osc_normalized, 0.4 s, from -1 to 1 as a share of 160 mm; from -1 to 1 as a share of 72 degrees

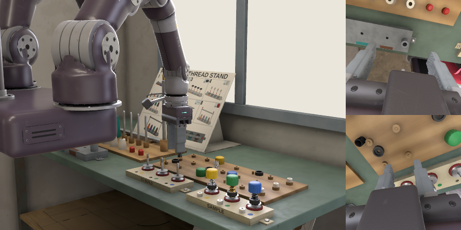R 459 14 73, -1 -1 -100, -22 -97 1, 38. L 396 311 190, 0 0 -100, 0 -100 0, 94. Base. Camera -360 -944 385, 63 75 -17, 76 -64 -1

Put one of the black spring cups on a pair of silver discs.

[0.177, 0.226, -0.102, -0.002, 0.003, 0.157, 0.20, -0.001, 0.002, 0.000, 0.000, 0.000, 0.000, -1.00, 0.000, 0.000, 0.000]
